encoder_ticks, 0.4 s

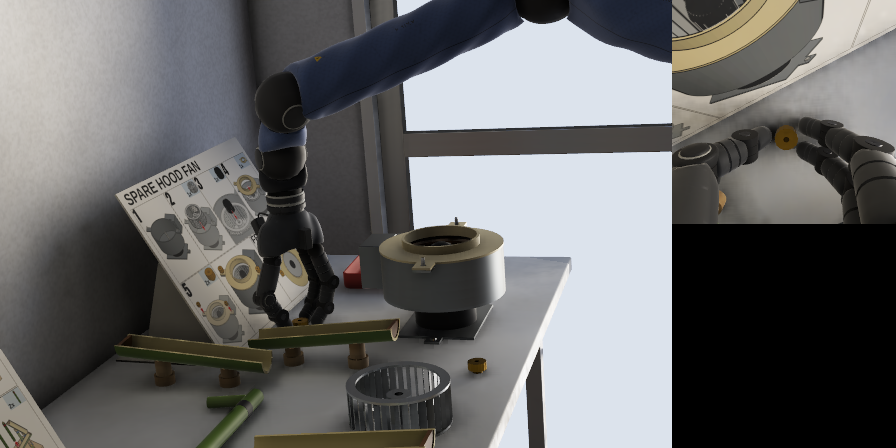R joints 110 21 -126 74 -67 25 -105, 941 -184 822, 0 0 -100, -38 -93 0, 28, tips 0 -25 176, 15 25 178, -15 25 178. Torso joints 540. Base. Camera 38 1237 1412, 48 -84 -26, -87 -48 -9
3301,2281,611,2891,1286,2335,853,28,0,-25,176,15,25,178,-15,25,178,540,0,0,2048

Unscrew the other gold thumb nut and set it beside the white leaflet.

3328,2290,608,2920,1292,2324,871,68,0,-51,176,15,46,178,-15,47,178,540,0,0,2048
